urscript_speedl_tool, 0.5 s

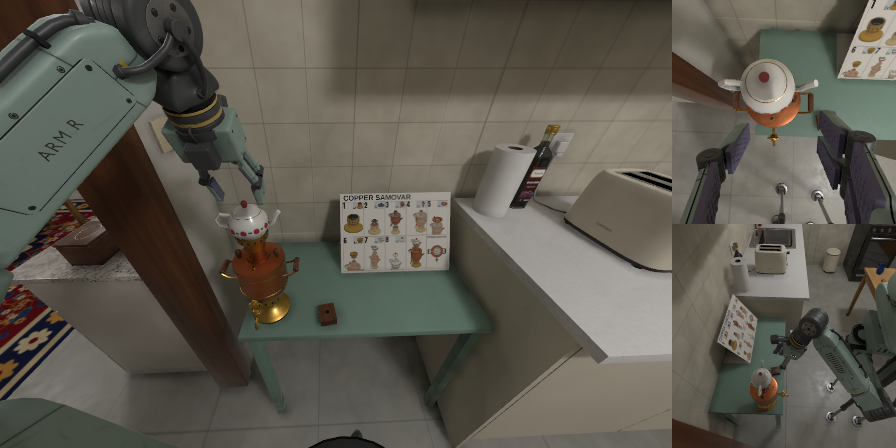R -181 187 377, -2 91 40, 100 -1 7, 64. Base. Camera 647, 0 57 82, 100 0 0

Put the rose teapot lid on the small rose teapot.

speedl(in_tool([-0.027, 0.016, -0.029, 0.01, 0.01, 0.00]), a=5)
rq_move(107)
set_base([0.000, 0.000, 0.000])
